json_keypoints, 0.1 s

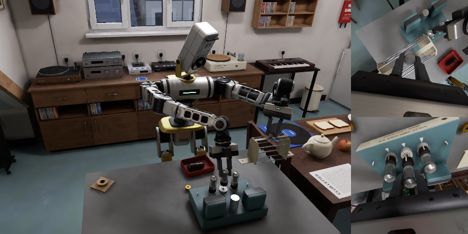R 629 19 151, 42 0 -91, -1 100 0, 27. L 580 234 289, 37 -33 -87, -68 -74 0, 25. Base. Camera 1403 -371 856, -86 20 -47, 21 98 1
{"right": {"points": [578.4, 18.9, 259.6, 629.3, -4.2, 150.8, 629.0, 43.1, 150.9]}, "left": {"points": [536.1, 273.6, 393.2, 565.2, 217.1, 289.1, 595.5, 250.1, 289.2]}, "base": [0.0, 0.0, 0.000]}

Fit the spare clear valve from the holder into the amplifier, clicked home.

{"right": {"points": [578.2, 17.9, 257.4, 629.1, -2.4, 148.7, 629.0, 39.0, 148.8]}, "left": {"points": [535.9, 273.6, 394.1, 573.5, 226.0, 290.1, 587.1, 240.9, 290.2]}}
